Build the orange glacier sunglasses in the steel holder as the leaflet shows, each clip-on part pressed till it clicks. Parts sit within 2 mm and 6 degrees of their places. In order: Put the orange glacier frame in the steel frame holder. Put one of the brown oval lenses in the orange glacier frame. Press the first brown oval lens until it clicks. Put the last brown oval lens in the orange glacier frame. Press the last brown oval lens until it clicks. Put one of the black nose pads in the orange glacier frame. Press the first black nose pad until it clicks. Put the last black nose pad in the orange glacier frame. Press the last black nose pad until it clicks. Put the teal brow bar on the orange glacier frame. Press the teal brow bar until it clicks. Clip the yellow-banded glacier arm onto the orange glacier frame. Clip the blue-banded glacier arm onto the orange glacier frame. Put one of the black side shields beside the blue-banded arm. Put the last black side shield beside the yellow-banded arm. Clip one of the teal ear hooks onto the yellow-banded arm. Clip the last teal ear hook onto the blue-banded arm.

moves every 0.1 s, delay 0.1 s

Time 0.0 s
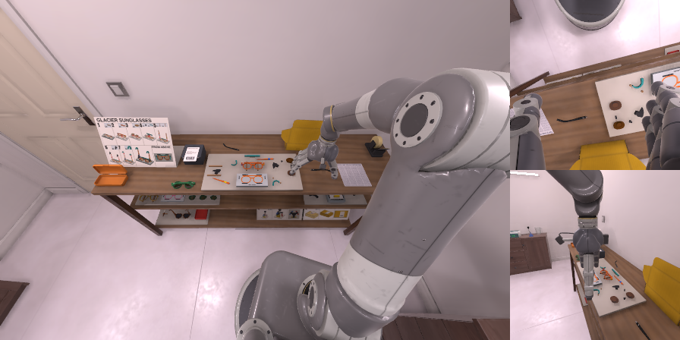C553 R565656370500600500405500530152t500408676i530590678m500590678r470590678e555530289

hold
B500500502
B500500508
B500500517
B500500526
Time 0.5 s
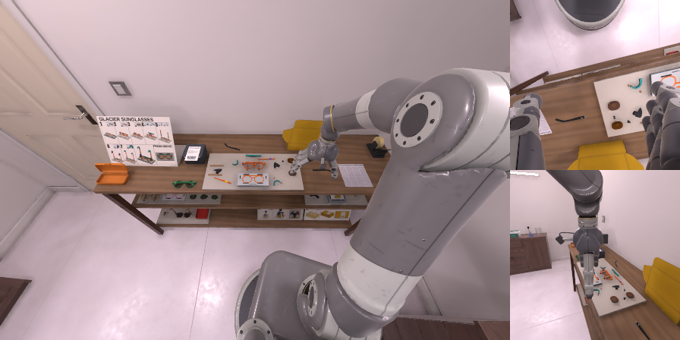C553 R565656370500600500405500530152t500408676i530590678m500590678r470590678e555530289

R499500500 B500500534
R499500500 B500500541
R499500500 B500500548
B500500555
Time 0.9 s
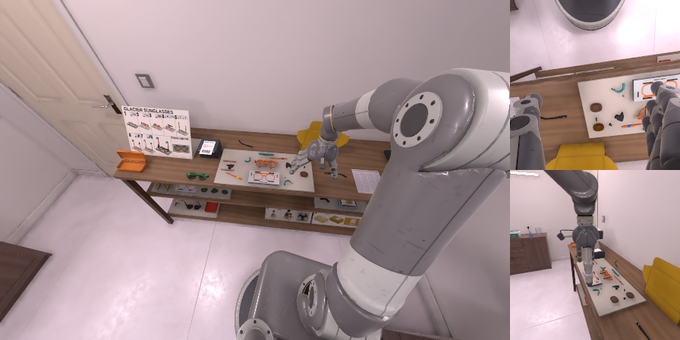C553 R565656370500600500405500530152t500408676i530590678m500590678r470590678e556530289

R499500500 B500500560
B500500565
B500500570
B500500574
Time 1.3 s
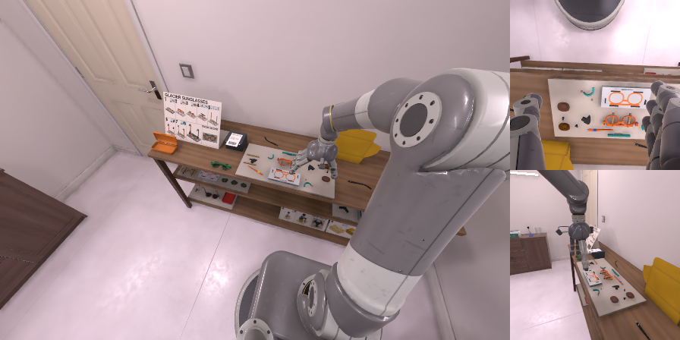C553 R565656370500600500405500530152t500408676i530590678m500590678r470590678e557530289

B500500577
B500500579
B500500580
B500500581
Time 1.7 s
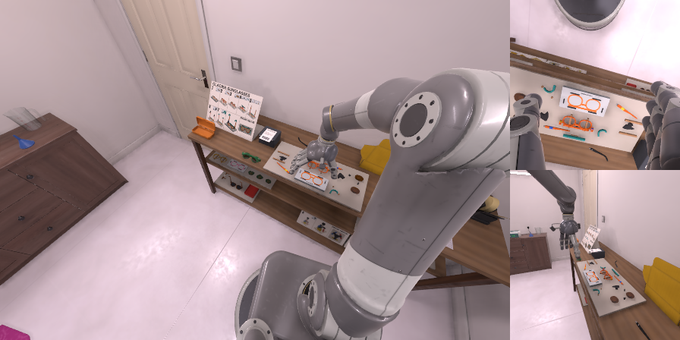C553 R565656370500600500405500530152t500408676i530590678m500590678r470590678e557530289

B500500580
B500500578
B500500576
B500500573
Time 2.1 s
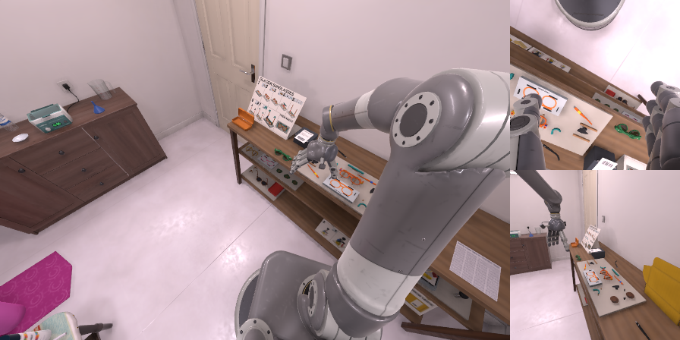C553 R565656370500600500405500530152t500408676i530590678m500590678r470590678e557530289

B500500569
B500500565
B500500559
B500500553
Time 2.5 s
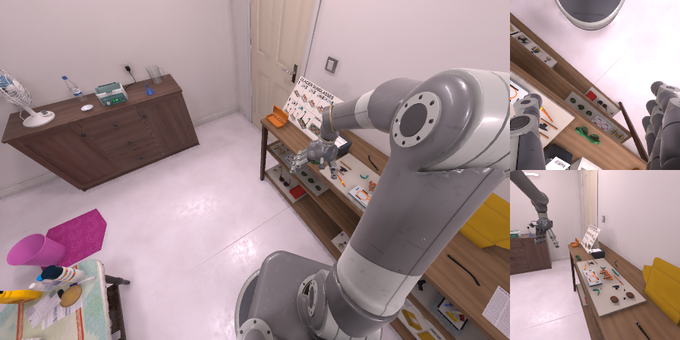C553 R565656370500600500405500530152t500408676i530590678m500590678r470590678e556530289

B500500546
B500500539
B500500531
R501500500 B500500523
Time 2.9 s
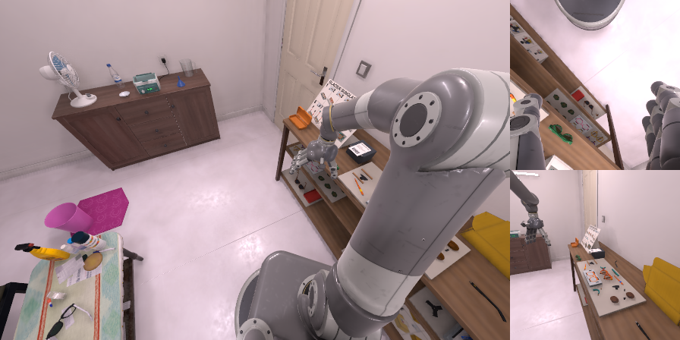C553 R565656370500600500405500530152t500408676i530590678m500590678r470590678e556530289

B500500515
R502500499
B506500501
B517500500
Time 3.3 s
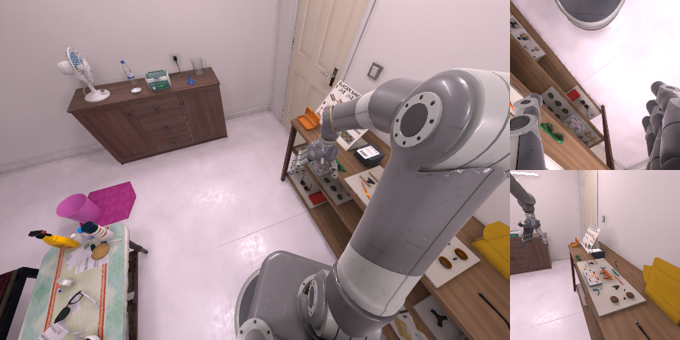C553 R565656370500600500405500530152t500408676i530590678m500590678r470590678e555530290

B530500500
B542500499
B552500500
R500500501 B558500500
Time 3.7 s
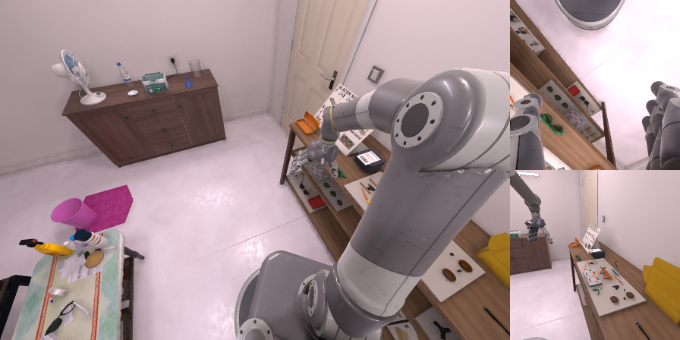C553 R565656370500600500405500530152t500408676i530590678m500590678r470590678e555530287

B560500500
B558500500
B553500500
B545500500
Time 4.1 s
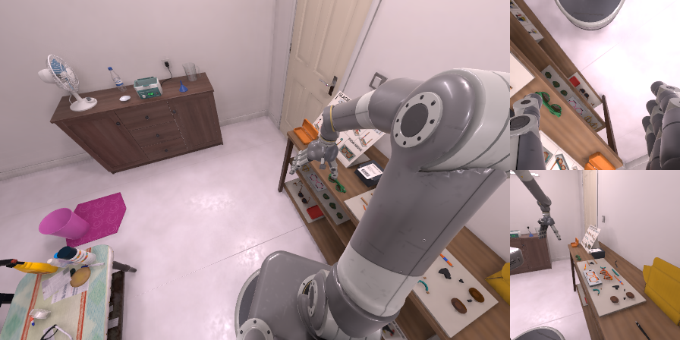C553 R565656370500600500405500530152t500408676i530590678m500590678r470590678e554530286

B535500500
B522500500
hold
B501500494
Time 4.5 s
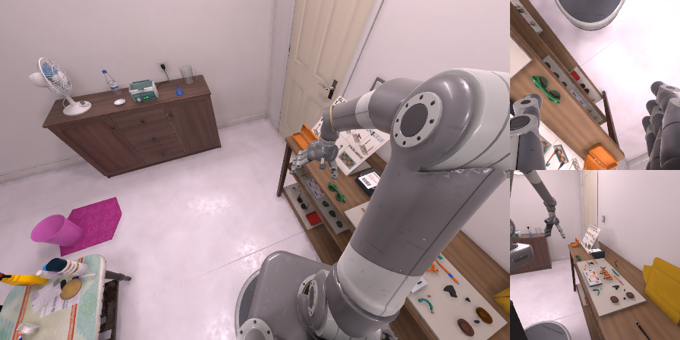C553 R565656370500600500405500530152t500408676i530590678m500590678r470590678e555530288

B499500485
B499500474
R502501501 B500500464
B500500455
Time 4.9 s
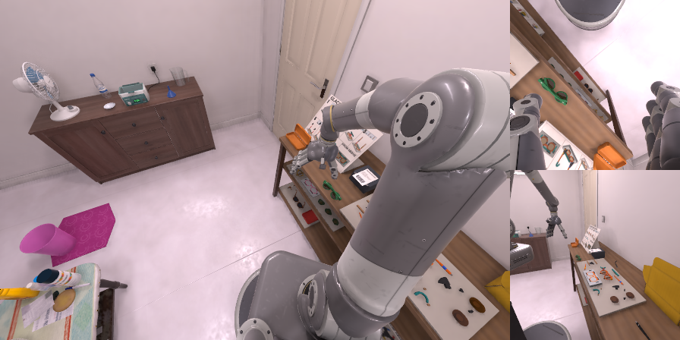C553 R565656370500600500405500530152t500408676i530590678m500590678r470590678e554530289

B500500447
R501500500 B500500439
B500500433
B500500428
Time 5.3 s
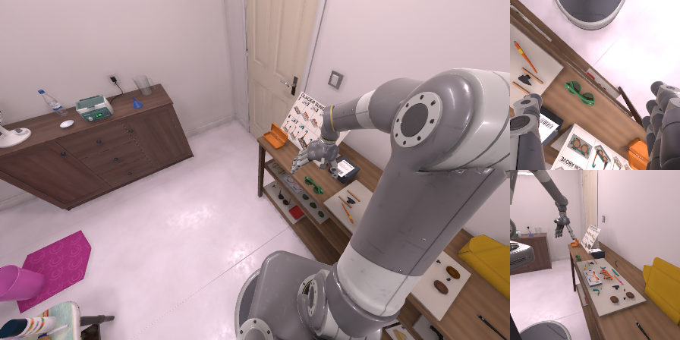C553 R566656370500600500405500530152t500408676i530590678m500590678r470590678e554530290

B500500425
B500500423
B500500423
R501500499 B500500423
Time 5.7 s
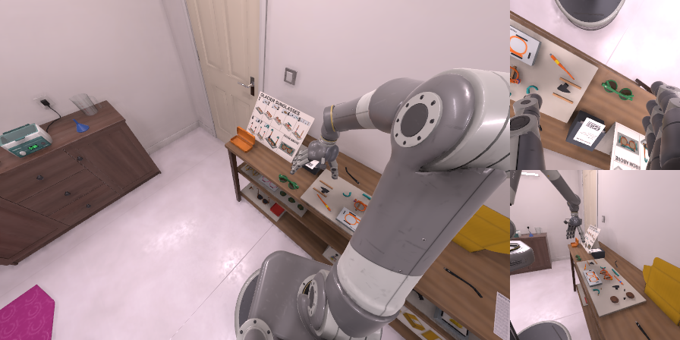C553 R566656370500600500405500530152t500408676i530590678m500590678r470590678e554530290

B500500424
B500500428
B500500433
R499499500 B500500439
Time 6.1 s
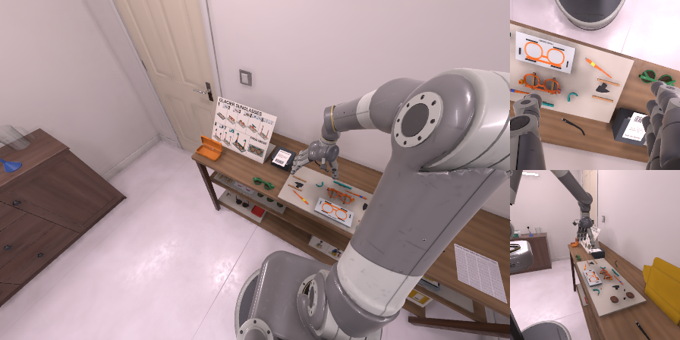C553 R566656370500600500405500530152t500408676i530590678m500590678r470590678e554530290

B500500446
R499500500 B500500454
B500500463
R499500500 B500500472
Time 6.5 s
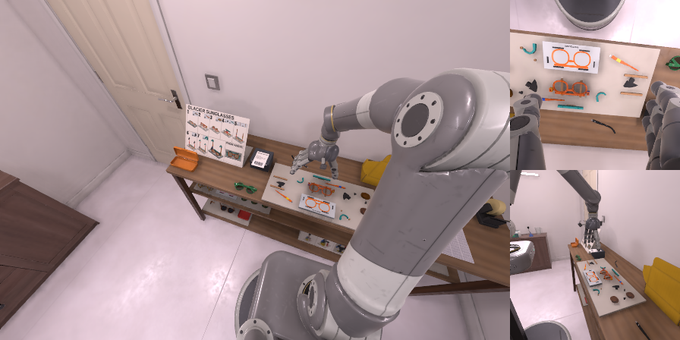C553 R565656370500600500405500530152t500408676i530590678m500590678r470590678e555530290

B500500482
R498500500
hold
hold
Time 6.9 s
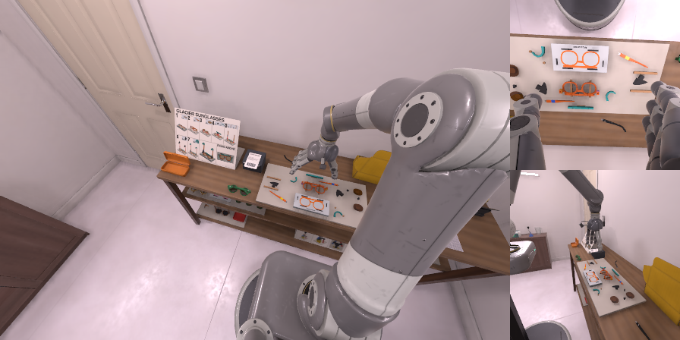C553 R565656370500600500405500530152t500408676i530590678m500590678r470590678e555530289

hold
R501500500
hold
hold
Ri500502499r500502499
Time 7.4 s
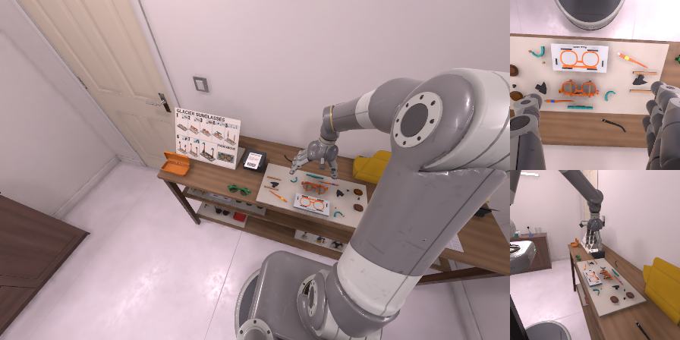C553 R565656370500600500405500530152t500408676i530590678m500590678r470590678e555530289

Ri500510495r500510495
Ri500520490r500520490
Ri500523487r500523487
Ri500524484r500524484
hold
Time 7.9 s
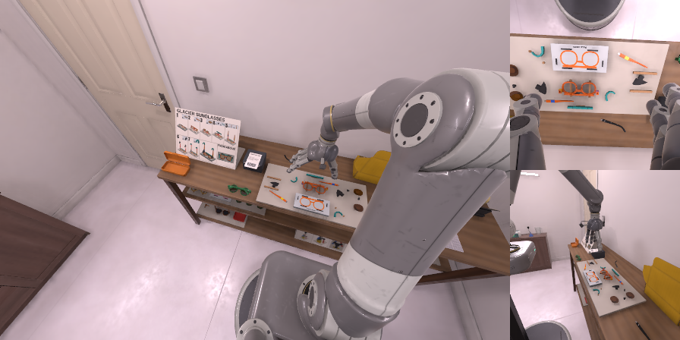C553 R565656370500600500405500530152t500408676i530608670m500590678r470608670e555530289

Ri500510492r500510492
hold
hold
R506509504
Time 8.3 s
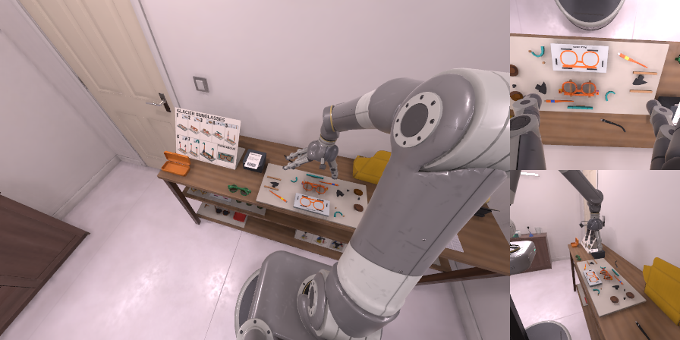C553 R565656370500600500405500530152t500407676i530624658m500590678r470624658e555530289

R514520509500499500500
R521530514
R525535516500498500500
R524536515
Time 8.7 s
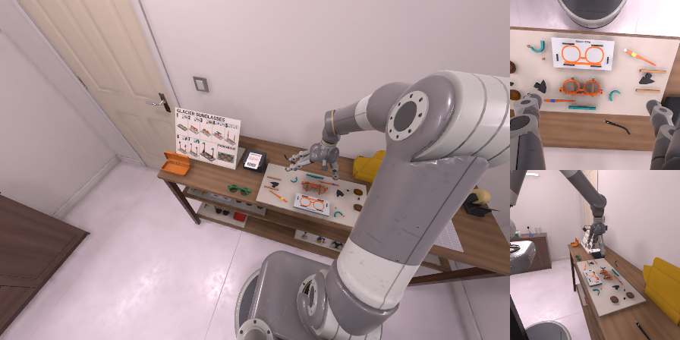C553 R570664374500600500404500529152t500407676i530624657m500590678r470624657e559534297

R521533513501498500500
R515526510
R509519506
R504509502
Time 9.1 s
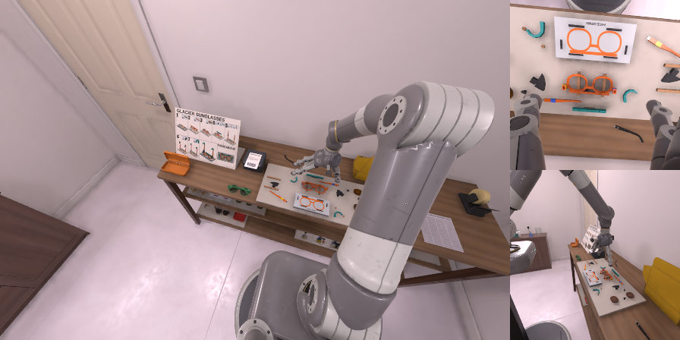C553 R579678379500600499403500526152t500407676i530624657m500590678r470624657e565543308

hold
hold
hold
R502506504
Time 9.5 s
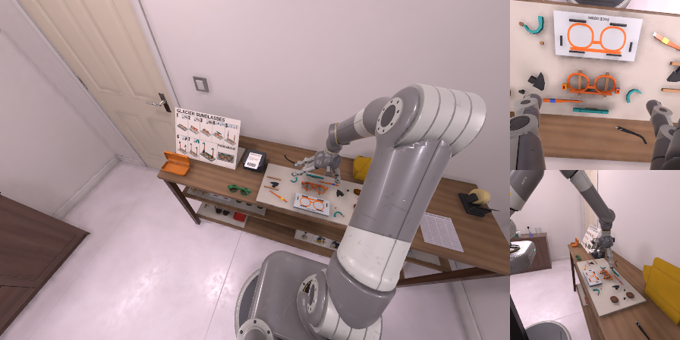C553 R580681380500600500404500526152t500407676i530624657m500590678r470624657e566544309

R504513507500501500500
R506522509
R506529509500502500500
R504534506
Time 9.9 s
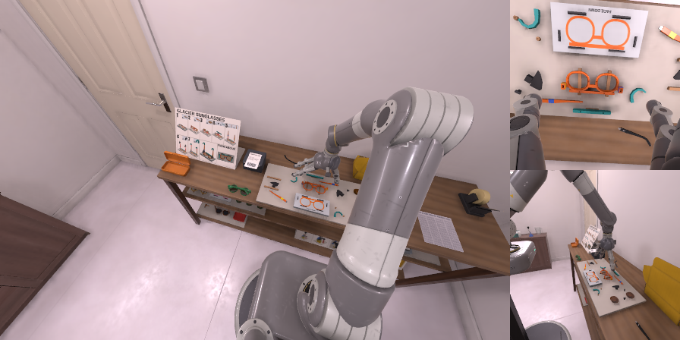C553 R582686383500600500404500527152t500407676i530624657m500590678r470624657e568548313

R502534504
R501530501
R500525500
R500516500
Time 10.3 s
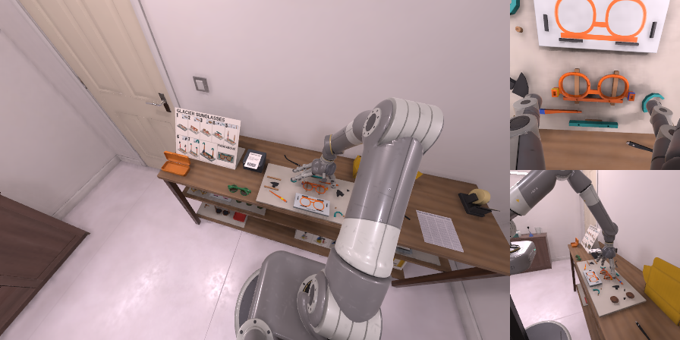C553 R583701384500600499404500529152t500407676i530624657m500590678r470624657e570557321

R500509500
R500503500
R500501499
hold
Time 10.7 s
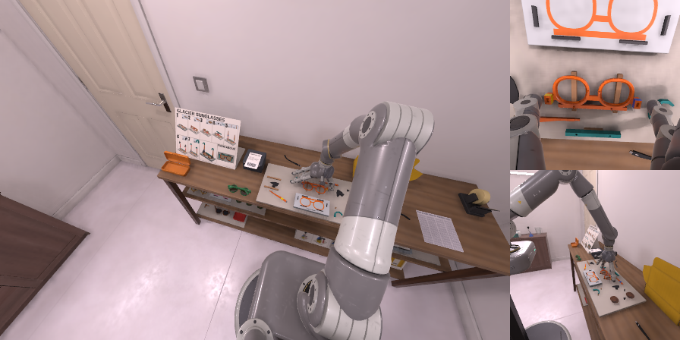C553 R583706384500600500404500529152t500407676i530624657m500590678r470624657e571560324

hold
Rt500504500m500496500
Rt500505500m500495500
hold
Rt500504500m500496500
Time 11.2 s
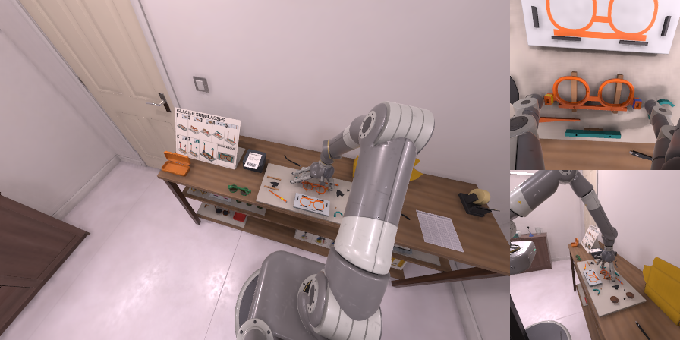C553 R583706384500600500404500529152t500411676i530624657m500586679r470624657e571560324

Rt500504500m500496500
Rm500496500
Rt500503500m500496500
Rt500499500m500500499
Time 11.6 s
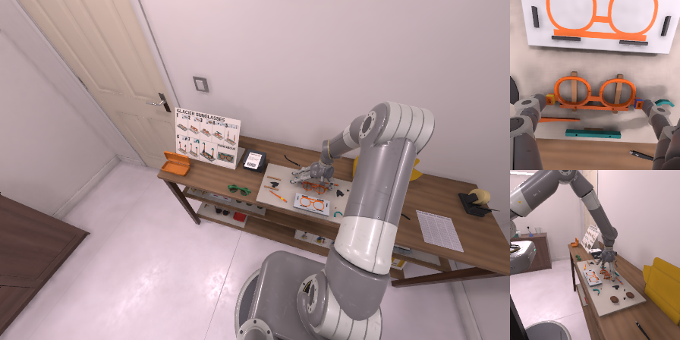C553 R583706384500600500404500529143t500415676i530624657m500582678r470624657e571560324

Rt500502501i500499501m500495502r500499501
Rt500505502i500493506m500490503r500493506
Rt500508502m500487503
R500498500i500492506r500492506
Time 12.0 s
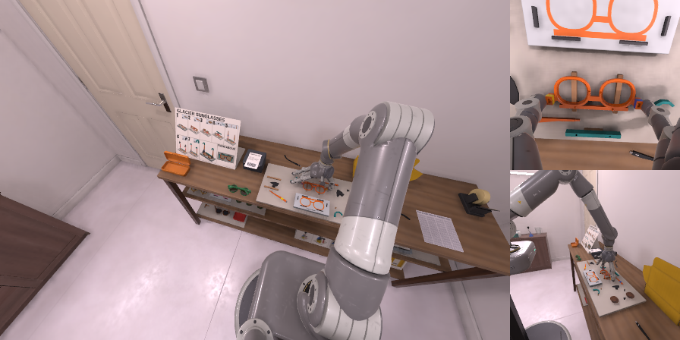C553 R583706384500600500404500529141t500415676i530623659m500580679r470623659e571560324

R500495500t500509502i500492506r500492506
R500491500i500492506r500492506
R500488500t500508502i500492505m500488502r500492505
R500488500i500492505r500492505
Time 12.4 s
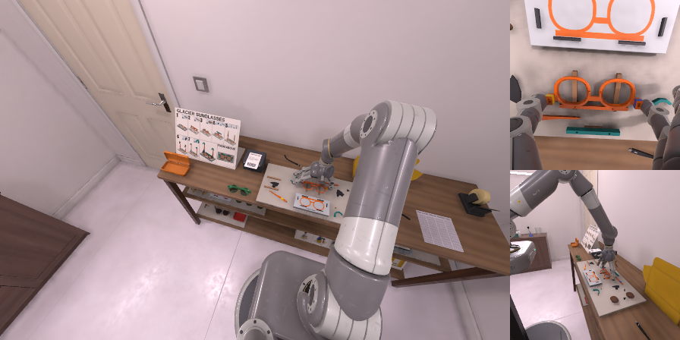C553 R583704384500600500404500529140t500417677i530613667m500580679r470613667e571559323

R500489500i500492505r500492505
R500493500i500492505r500492505
hold
hold
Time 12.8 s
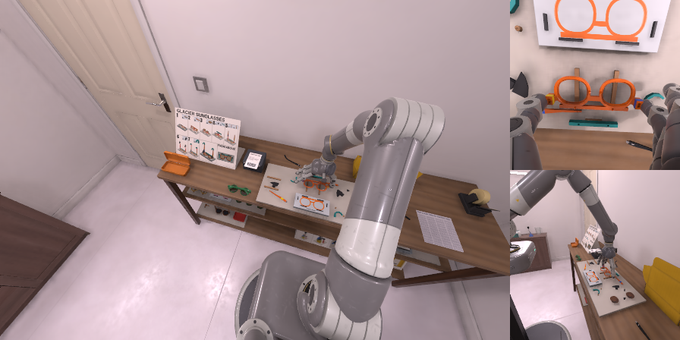C553 R583699384500600500404500529140t500416677i530603673m500579679r470603673e570556320

hold
R497492492
R494485482
R490485469
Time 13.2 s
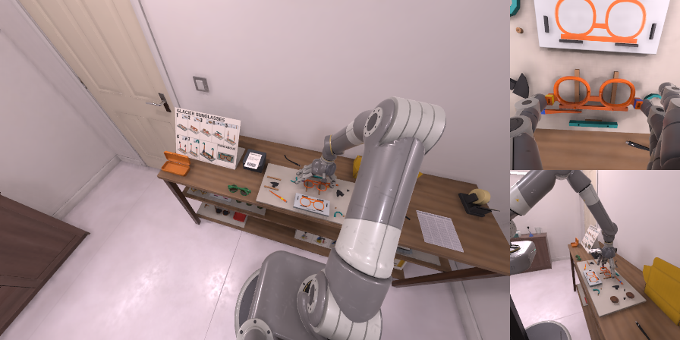C553 R583698383500600500404500529140t500416676i530600675m500579679r470600675e570555319

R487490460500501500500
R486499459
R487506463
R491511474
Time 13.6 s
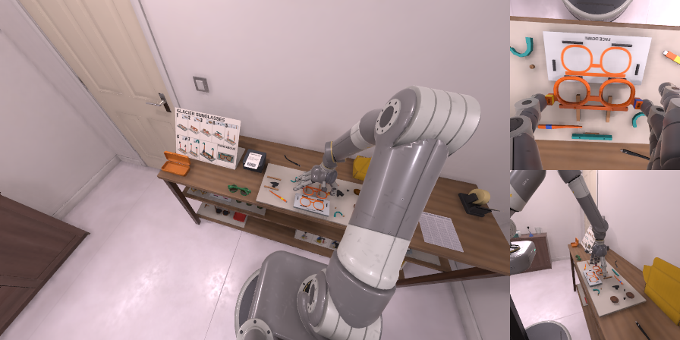C553 R578694367500600501404500529140t500416676i530600675m500579679r470600675e567545310

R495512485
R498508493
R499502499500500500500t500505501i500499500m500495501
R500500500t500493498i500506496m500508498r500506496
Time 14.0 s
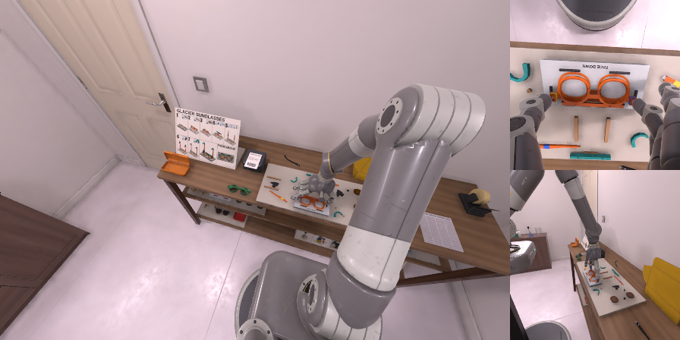C553 R575699359500600500404500529122t500423678i530600675m500568681r470600675e566544309

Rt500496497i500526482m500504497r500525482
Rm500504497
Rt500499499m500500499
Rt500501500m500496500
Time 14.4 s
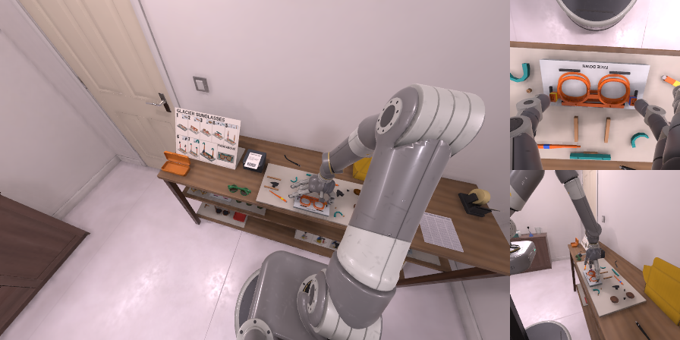C553 R575699359500600500404500529128t500420676i530619662m500571679r470618662e566544309

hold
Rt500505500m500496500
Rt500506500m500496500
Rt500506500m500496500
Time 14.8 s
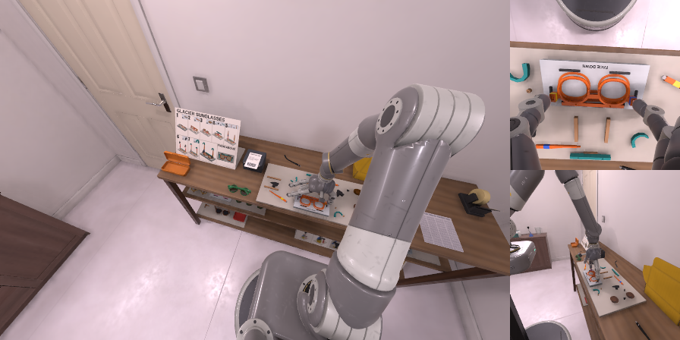C553 R575699359500600500404500529123t500421676i530625657m500568678r470624657e566544310

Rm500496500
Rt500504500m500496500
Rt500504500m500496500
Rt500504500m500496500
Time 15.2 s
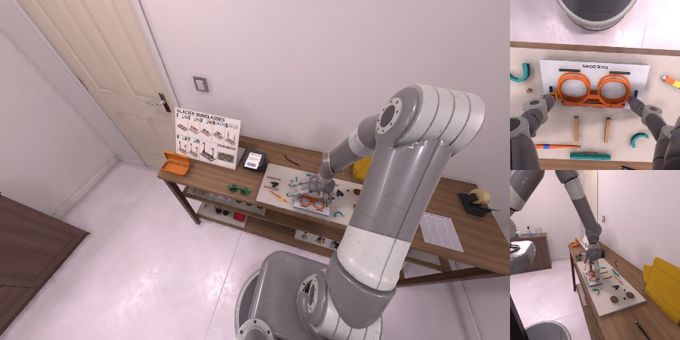C553 R575699359500600500404500529113t500427676i530625657m500564678r470624657e566544310

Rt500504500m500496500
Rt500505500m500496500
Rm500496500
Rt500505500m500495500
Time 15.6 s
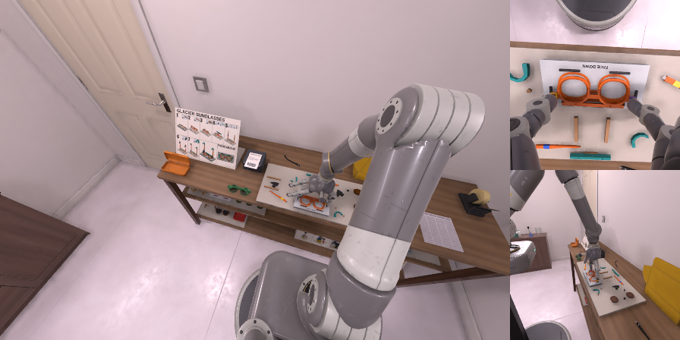C553 R575699359500600500404500529104t500431676i530625657m500559678r470624657e566544310

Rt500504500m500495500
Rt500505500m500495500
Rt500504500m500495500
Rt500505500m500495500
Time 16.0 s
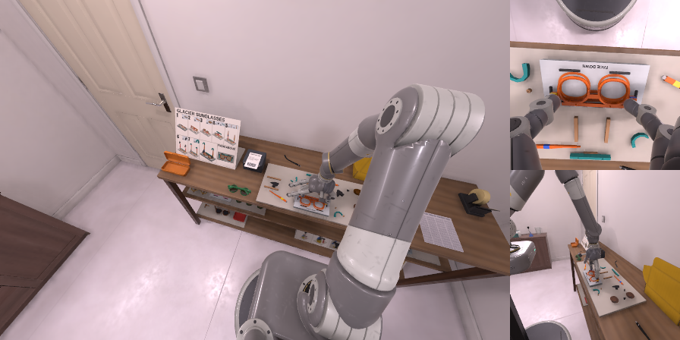C553 R575699359500600500404500529094t500436676i530625657m500554678r470624657e566544310

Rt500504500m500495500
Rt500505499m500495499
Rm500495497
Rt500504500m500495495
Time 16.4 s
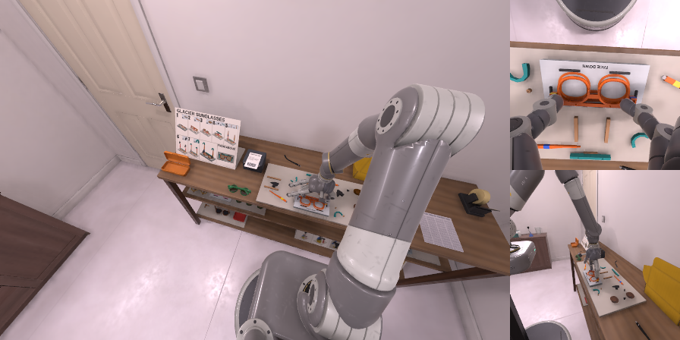C553 R575699359500600500404500529084t500441676i530625657m500548678r470624657e566544310

Rt500501500m500507500
Rt500491500m500519503
Rt500482500m500527503
Rt500477500m500528501
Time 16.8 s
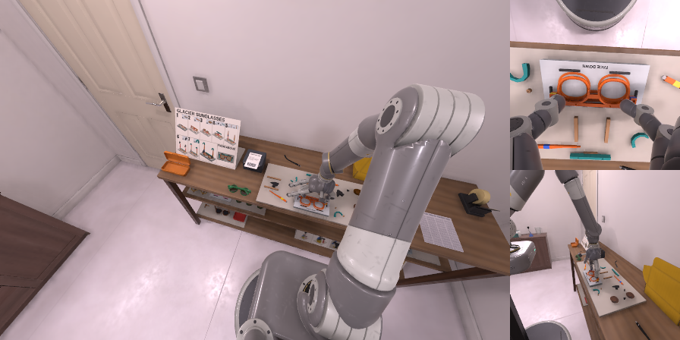C553 R575699359500600500404500529086t500442676i530625657m500552677r470624657e566544310

R500500500501500500500t500473500m500527500
Rt500480501m500519500
R500499500501500499500t500489501m500511500
R500499501t500496500m500504500
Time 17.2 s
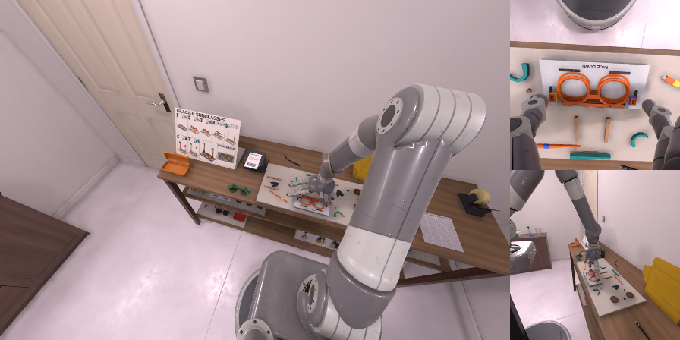C553 R575699359500600501404500529149t500414677i530625657m500587678r470624657e566544309

R500499501501500500500t500496499
R501499501502500500500
hold
R500499501501500499500
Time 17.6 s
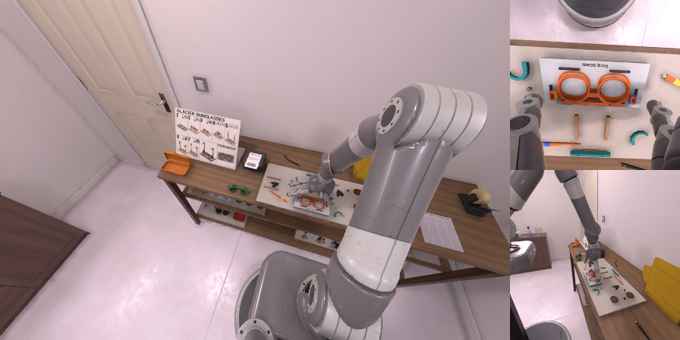C553 R575698360501600503404500529152t500408676i530625657m500591678r470624657e566544309

R500500501502500499500
hold
R501499500501500500500
hold
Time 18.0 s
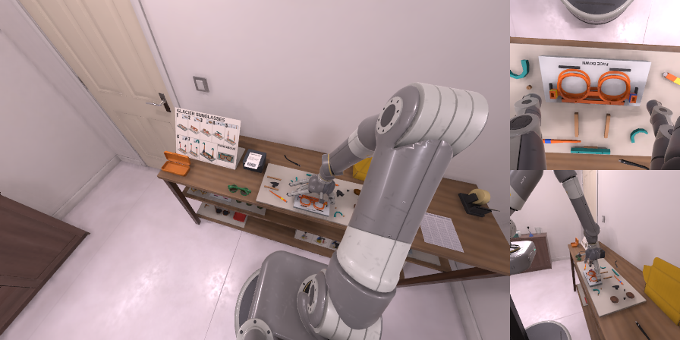C553 R575698360502600505404500529152t500407676i530625657m500591678r470624657e565543308

R500500500501500500500
R500500500
R500499500501500500500
hold
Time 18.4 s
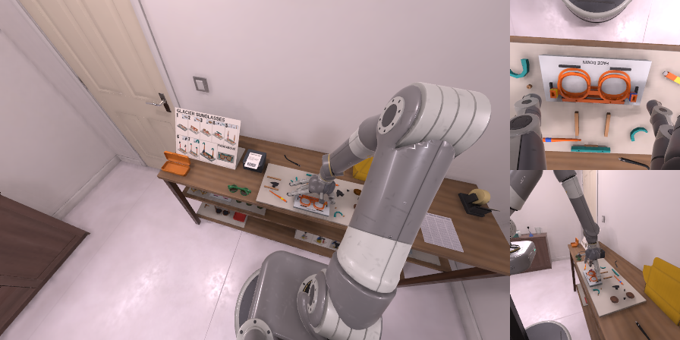C553 R575698360502600506404500529152t500407676i530625657m500591678r470624657e565543308

R500500500
hold
hold
R500504500
R500508500
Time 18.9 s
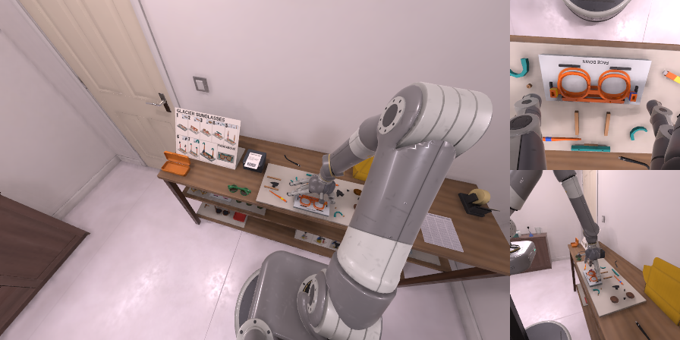C553 R575698361502600507404500529152t500407676i530625657m500591678r470624657e565543308

R500510500
R500509500
R500507500
R500505500
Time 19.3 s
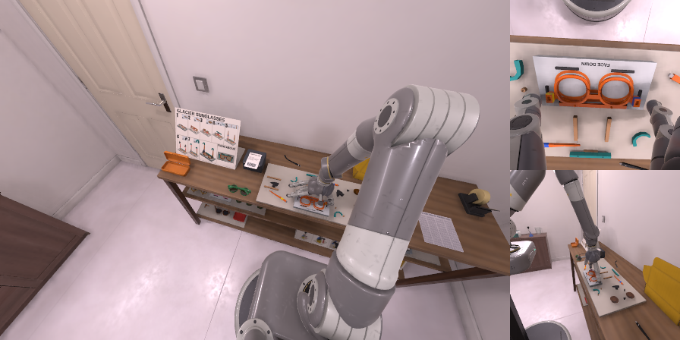C553 R575702361502600507404500529152t500407676i530625657m500591678r470624657e566545311

hold
hold
hold
Rt500506500m500495500
hold
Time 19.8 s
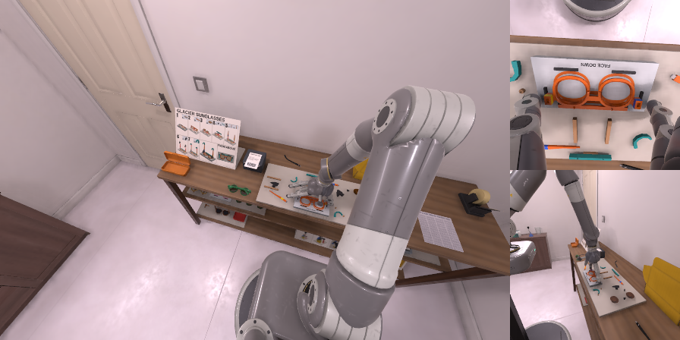C553 R575703361502600507404500529152t500407676i530625657m500591678r470624657e566546312

hold
Rt500503499m500496499
Rt500503500m500496500
Rt500504500m500496500
Rt500499500m500495500
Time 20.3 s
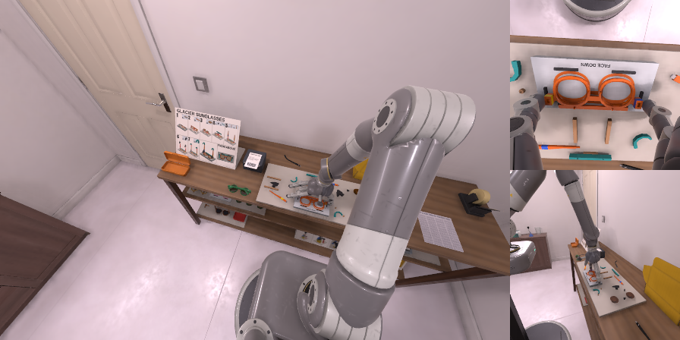C553 R575703361502600507404500529144t500414676i530625657m500582678r470624657e566546311

R500500500
Rt500501500m500499500
Rt500506501i500499501m500497501r500498502
Rt500509502i500495504m500492502r500493506
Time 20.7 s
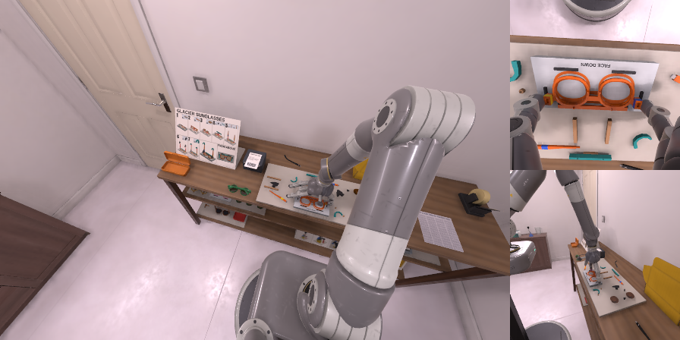C553 R575703361502600507404500529143t500414676i530625657m500580678r470624657e566546311

Rt500509502i500492507m500487503
R500499500i500493506r500492506
R500498500t500509502i500492506m500486503r500492506
R500496499499500500500i500492506r500492506
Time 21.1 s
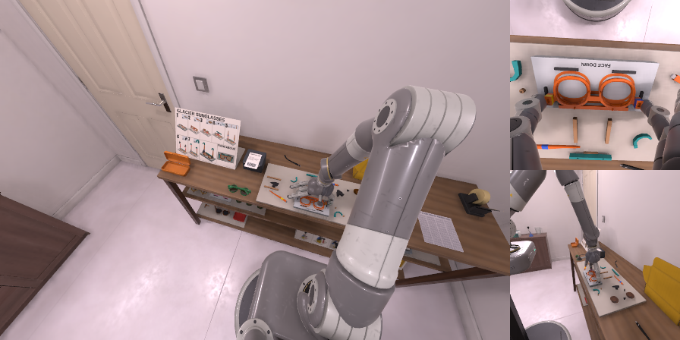C553 R575703361502600507404500529140t500416676i530618663m500579678r470616664e566546311

R499495498497500500500i500492506r500492505
R499496498496499501500i500492505r500492505
R499498498495499502500i500495504r500492505
R500499498496500501500r500492505
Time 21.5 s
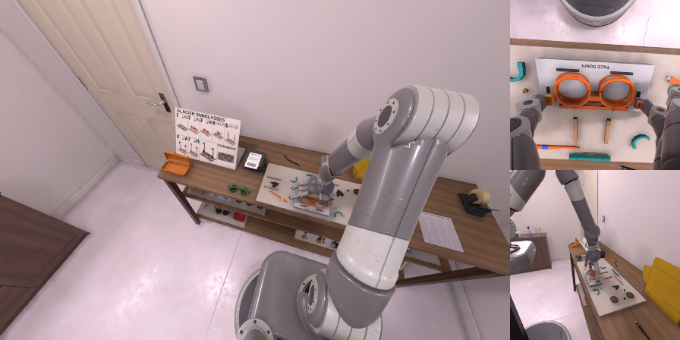C553 R575701360501600503404500528139t500417676i530607671m500579678r470607670e566545311

Ri500497502r500492504
Ri500498501
hold
Rr500496502
